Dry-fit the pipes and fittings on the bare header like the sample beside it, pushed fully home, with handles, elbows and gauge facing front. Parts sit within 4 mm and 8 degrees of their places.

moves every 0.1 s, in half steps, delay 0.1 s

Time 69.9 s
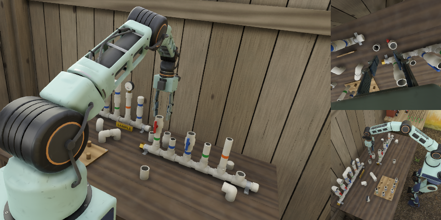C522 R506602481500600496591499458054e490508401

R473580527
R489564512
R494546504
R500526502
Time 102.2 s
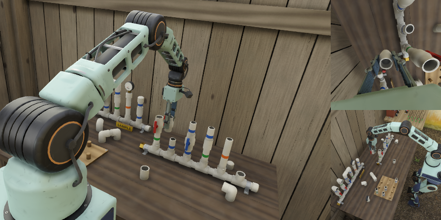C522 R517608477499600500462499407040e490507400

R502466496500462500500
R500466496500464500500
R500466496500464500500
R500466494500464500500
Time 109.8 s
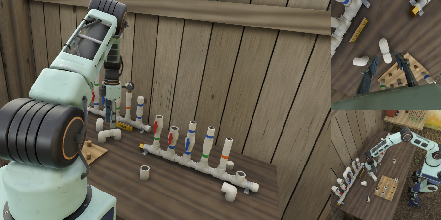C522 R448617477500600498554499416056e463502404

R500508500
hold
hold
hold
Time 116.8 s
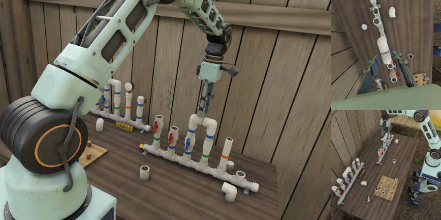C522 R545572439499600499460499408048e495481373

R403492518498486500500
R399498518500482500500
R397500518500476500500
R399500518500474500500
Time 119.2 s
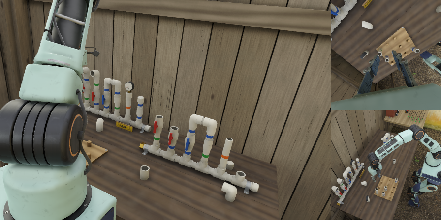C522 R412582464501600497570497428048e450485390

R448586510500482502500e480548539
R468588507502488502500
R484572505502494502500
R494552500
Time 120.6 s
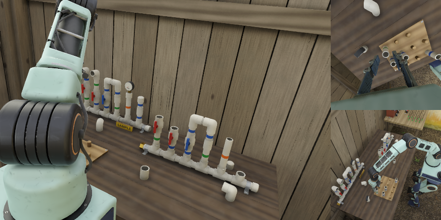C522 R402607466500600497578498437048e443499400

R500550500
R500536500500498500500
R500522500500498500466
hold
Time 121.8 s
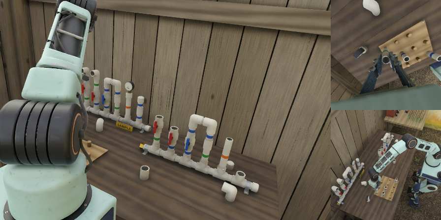C522 R402606466500600498578498438025e444498400

R544402494500498500500e535454469
R560414492498496500500e543458468
R574424491498496498500e543460466
R582436491
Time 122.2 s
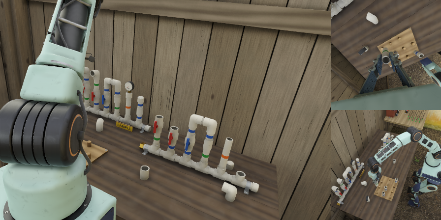C522 R412585465500600498579499439025e451487392

R592446488500498500500
R598460486500496500500
R604468486
R606476488498496498500
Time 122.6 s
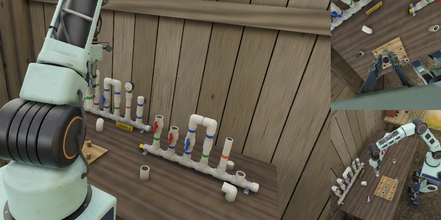C522 R431573462500600498581499441025e460479383

R606482488
R607488486500496500500
R606490486500496500500
R607494486
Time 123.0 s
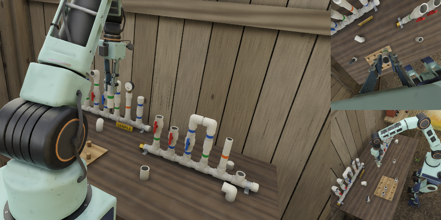C522 R455568459500600498582499443025e469475377

R606496486498498498500
R606496486500496498500
R606496488
R607496486500498500500
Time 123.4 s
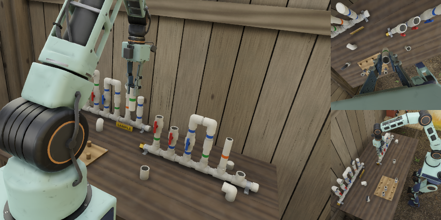C522 R478567456500600498584499445025e476473372

R607496486498496500500e542508492
R606496486
R606498488500498498500
R602506488
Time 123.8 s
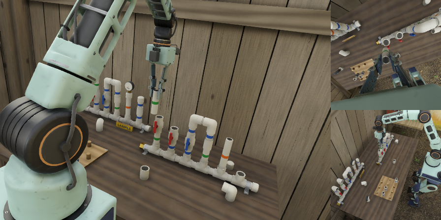C522 R502566452500600497585499447025e484475371

R594520488500498498500
R562530493
R532536497
R508526498
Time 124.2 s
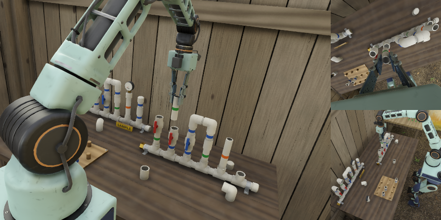C522 R521570450500600497585499448025e492478372

R502516500
R500508500
hold
hold
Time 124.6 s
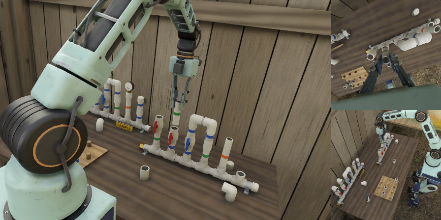C522 R523574450501600497585498448025e493479372

hold
R500512500502500502500
R500526500
R500530500
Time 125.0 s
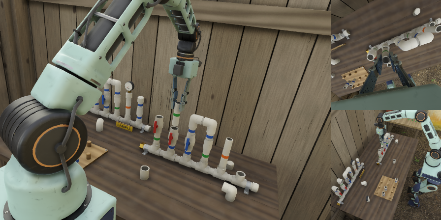C522 R522576450500600498585499448025e493479372

R500526500
R498526500
R500526500
R500522500
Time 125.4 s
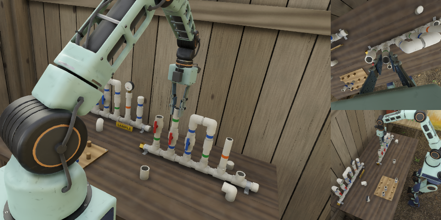C522 R522582450500600498585499448025e494481374

R500514500
R500508500
hold
hold
R500506500
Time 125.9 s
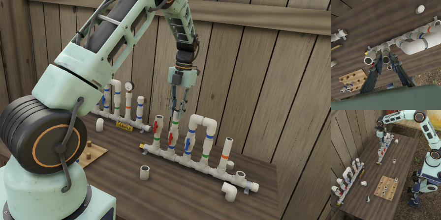C522 R522584450500600498585499448025e495481374

R500504500500500500516
R500502500
R500500500
R500494500
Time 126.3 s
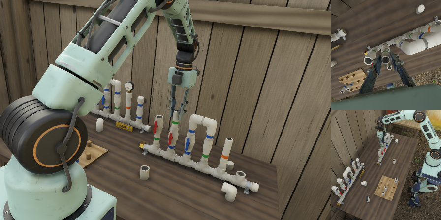C522 R522584450500600498585499448037e495481374

R500490500
R500474500
R498454500
R486446501
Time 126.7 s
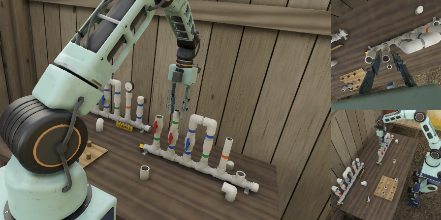C522 R522580450500600498585499448041e494481374

R472452499
R442470500498498500500
R412486500
R398502500500498500500
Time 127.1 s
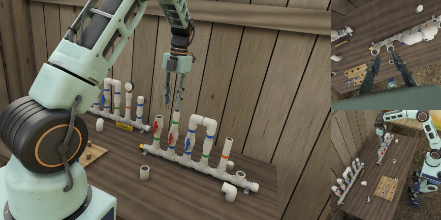C522 R513571450500600498586499449041e489477371

R396508500500498500500e470484491
R396512500500498500500
R398514500500496502503
R396512500500496502500
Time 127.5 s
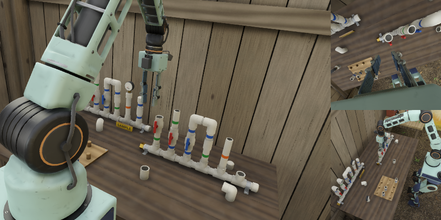C522 R490573450500600498587499450041e482473369

R398510500
R396512500500496500500
R394514500
R398512500500496502500
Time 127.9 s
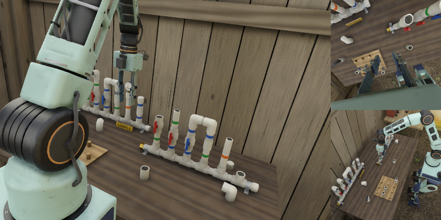C522 R467576450501600498588498453044e474472370

R396512498498496502503
R398512500
R394512500500498500500
R398512500500496500500
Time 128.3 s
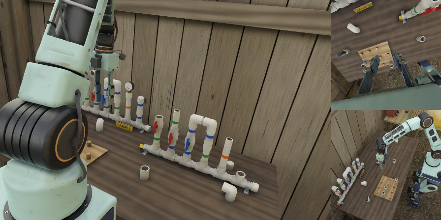C522 R444579450501600497589498454047e467473374

R396514500
R396520500500496502500
R400526500
R406534500
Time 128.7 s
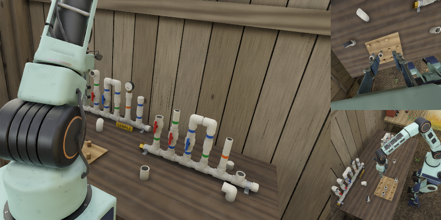C522 R421582450501600497590498457047e458476380

R408546500502496500500e463532536
R416558499
R428570501500496502500
R446582500
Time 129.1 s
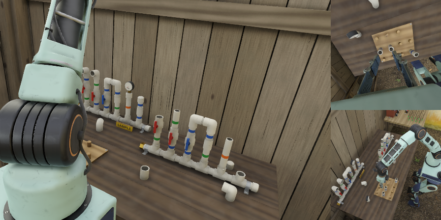C522 R402594450502600497591497459047e449483388

R462586500
R482568501
R492548500
R498528500
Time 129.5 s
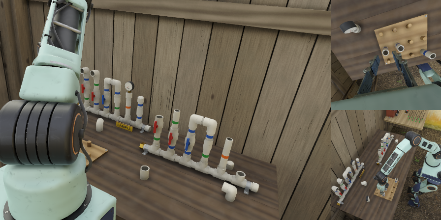C522 R395610450501600497592498460047e443492395

R502516500
R502506500
hold
hold
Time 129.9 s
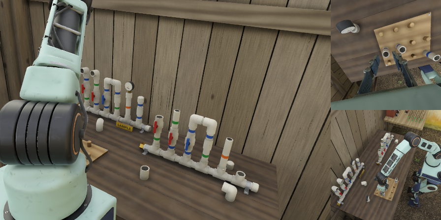C522 R395613450501600497591498460047e442494396

hold
R500514500
R502532500
R502546500
R500550500
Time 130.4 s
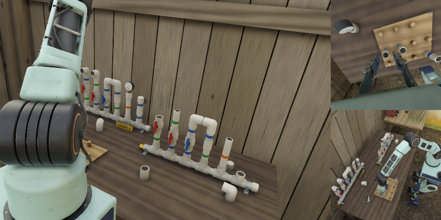C522 R395617450501600497591498460047e441496398

R498538500
R498520500500500500467
hold
hold
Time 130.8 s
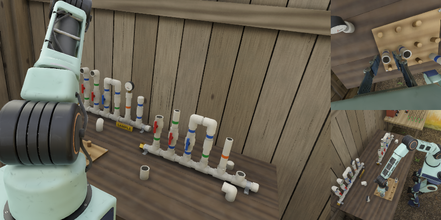C522 R395625450501600497591498460045e440500400

R500496500
R500492500
R500476500
R504454500
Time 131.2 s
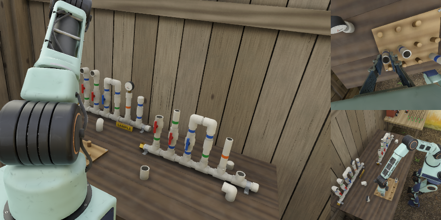C522 R395624450501600497591498460026e440499400

R514430499
R526414501
R546414504500502500500
R566430505e549460472
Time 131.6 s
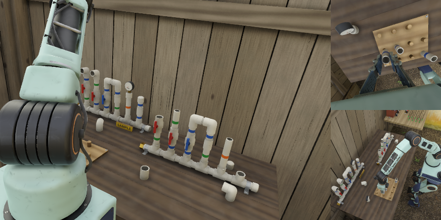C522 R398610450501600498591498460025e444491394

R584446507500502500500e555466474
R592458506500504500500
R594466506498504500500
R596468508498504498500
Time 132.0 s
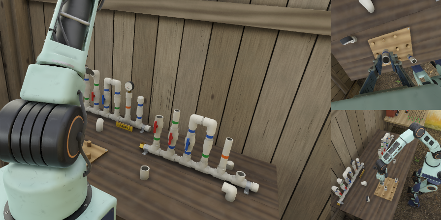C522 R415597451500600498591499458025e455483388

R598470508500504498500
R598470506500504498500
R598470506500504500500
R596472508500504500500
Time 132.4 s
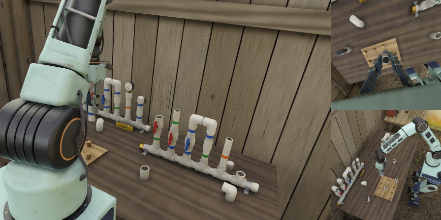C522 R437590453500600498589499455025e464478382

R598472508
R594472506500504498500
R596470506
R598470508500504500500
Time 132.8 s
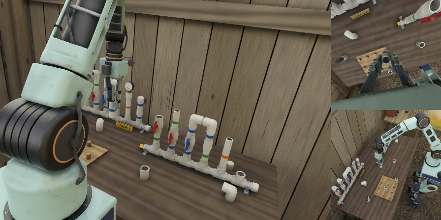C522 R458584454500600498588499453025e471476377

R598472508498504500500
R596472506500504500500e538504494
R596470506500504498500
R598470506500504498500
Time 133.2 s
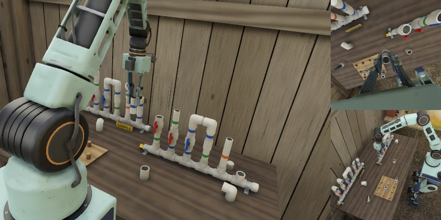C522 R479577456499600498587499450025e479476375

R592476508
R584484507
R564498503
R538510502
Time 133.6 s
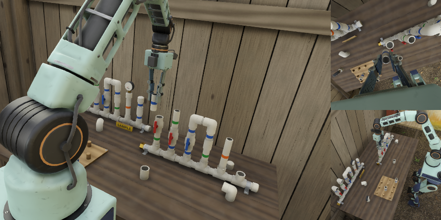C522 R500572457500600498586499449025e486478375

R516514503
R504512500
hold
hold
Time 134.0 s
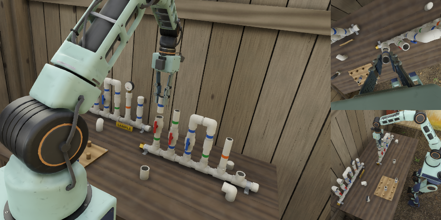C522 R505574457500600498586499449025e488480376

R500500502
hold
R500502500
R500512500
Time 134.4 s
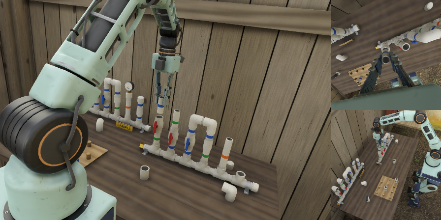C522 R505574457500600498586499449025e488480376

R500524500500502502500
R500528500
R500528500
R500528500
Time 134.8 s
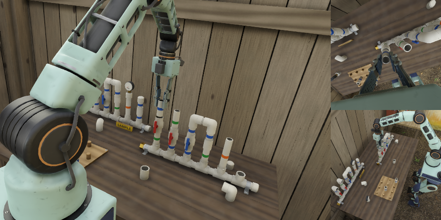C522 R505578457499600498585499448025e489481377

R500526500
R500520500
R500514500
R500508500
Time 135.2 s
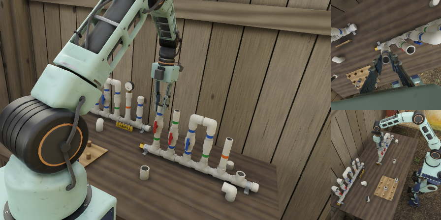C522 R505584457499600498585499448025e490482378

hold
hold
R500506500
R500504500500500500515
R500502500
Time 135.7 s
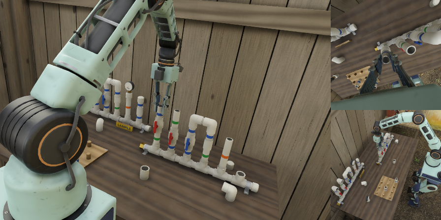C522 R505584457499600498585499448025e490482379

R500498500
R500494500
R500490500
R500474500
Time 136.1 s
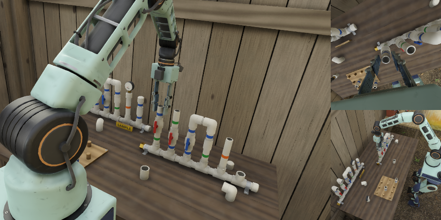C522 R505584457499600498585499448041e489482378

R498454500
R488444506
R473450515498502500500
R445470530498508500500
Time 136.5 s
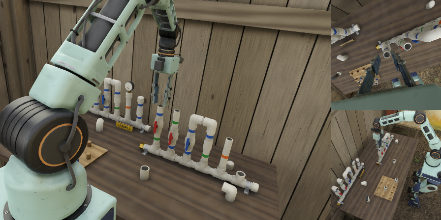C522 R503574458499600498585499448041e488480377

R422490543500514500511
R410504550500520500500
R408510552500526500522e470524541
R406512552500528500500e466528543
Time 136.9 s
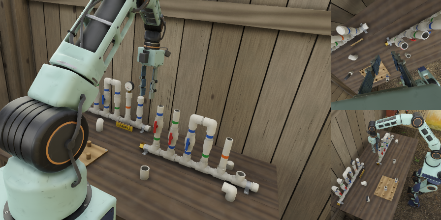C522 R486572468499600497578499437041e481482383

R408512550502526500530e460530542
R406514550502526500500e456534544
R408514550500526500500
R410518552502526500500
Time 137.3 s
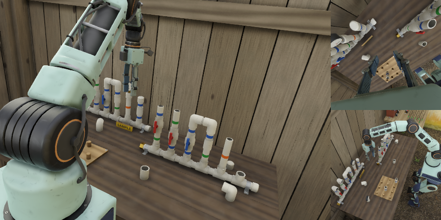C522 R466575479499600497563498423061e473489393

R410526550502526500500
R412534546502526500500
R416546545502526500500
R424558543500526500500
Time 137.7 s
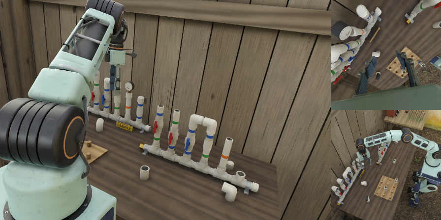C522 R446581490500600498546498411071e461502404

R432570539500526500500
R443582532502526500500
R455590526502524500500
R467596519502522500500
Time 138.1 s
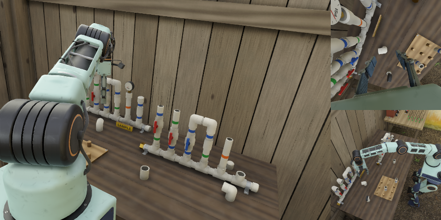C522 R432597498500600497528497404071e450521412

R479596515502516500500
R490576508502510500500
R496554504
R498534504
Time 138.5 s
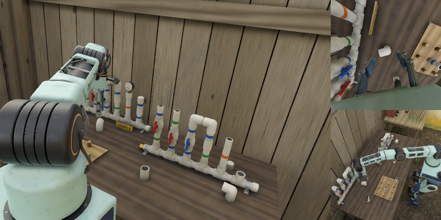C522 R428616500500600498517498401071e445537416

R500518502
R500506502
hold
hold
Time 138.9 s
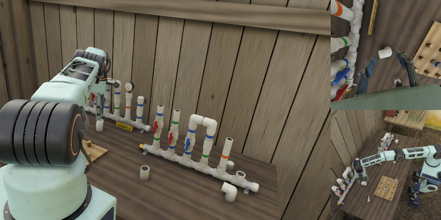C522 R428619500500600498517498402071e445540416

R500500500
hold
hold
R500516500
